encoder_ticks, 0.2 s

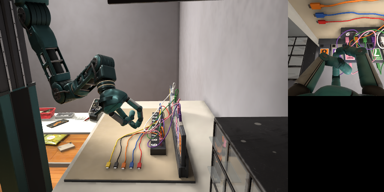R joints 22 20 106 -22 -94 -86, 561 -187 130, 62 8 -78, 26 92 31, 13, tips 0 28 102, 8 4 143, -7 4 143. Torso joints 731. Base. Camera 759 -858 436, -23 93 -27, 97 24 -3
2295,2277,3250,1798,973,1069,13,0,28,102,8,4,143,-7,4,143,731,0,0,2048

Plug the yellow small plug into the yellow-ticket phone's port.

2276,2269,3253,1727,993,988,13,0,28,101,7,4,143,-7,4,143,731,0,0,2048
